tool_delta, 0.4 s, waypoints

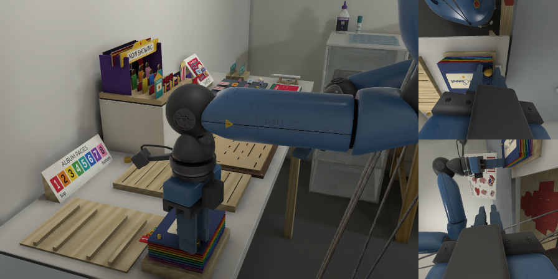R 172 330 683, -53 18 -83, 2 98 20, 13. L -23 429 548, 0 100 0, -51 0 -86, 25. Base. Camera 509, 0 42 91, 100 0 0

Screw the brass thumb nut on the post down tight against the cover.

L500500501500500500484 B500500500
